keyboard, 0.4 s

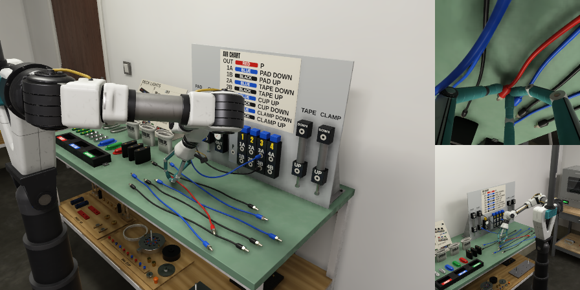R -181 639 1179, -40 87 28, -70 -8 -71, 8, tips 0 -15 198, 5 7 197, -4 6 198. Base. Camera 668, 1 38 92, 100 -1 0

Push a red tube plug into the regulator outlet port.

> a1 r15 x2
